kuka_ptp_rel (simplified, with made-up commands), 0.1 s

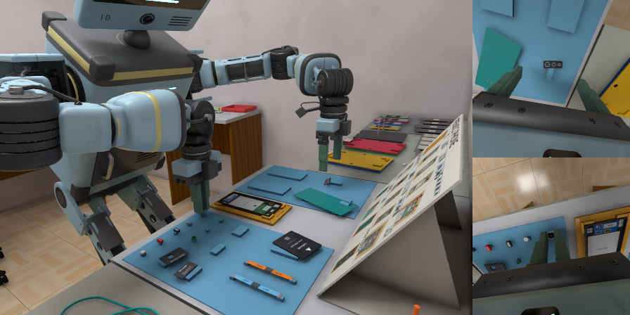R joints 120 31 -97 121 83 -85 90, 410 -93 780, 0 0 -100, 0 100 0, 13. L joints 132 36 -106 83 -82 80 -135, 598 230 821, 0 0 -100, 0 100 0, 100. Torso joints 310. Base. Camera 855 -558 1098, -56 77 -31, 82 58 -5

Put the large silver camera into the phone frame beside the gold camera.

R: PTP_REL {A1 0.23, A2 -1.09, A3 0.46, A4 -1.76, A5 0.62, A6 -0.30, A7 -0.72}
R: GRIP(10.0)
